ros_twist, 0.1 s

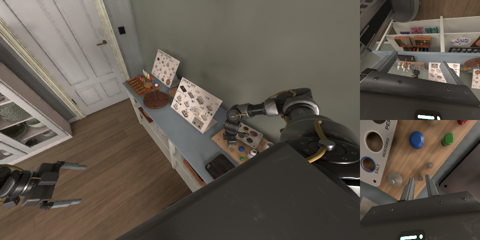R 342 -530 66, -11 -19 -98, -86 51 0, 28. L 389 250 319, -7 -57 -82, 99 -13 0, 110. Base. Camera 119 -35 815, 58 -29 -76, -45 -89 0

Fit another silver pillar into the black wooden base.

right_twist: {linear: {x: -0.004, y: -0.007, z: -0.053}, angular: {x: 0.00, y: 0.00, z: 0.00}}
right_gripper: {position: 0.028}
left_twist: {linear: {x: 0.000, y: 0.000, z: 0.000}, angular: {x: 0.00, y: 0.00, z: 0.00}}
left_gripper: {position: 0.110}
cmd_vel: {linear: {x: 0.000, y: 0.000}, angular: {z: 0.00}}
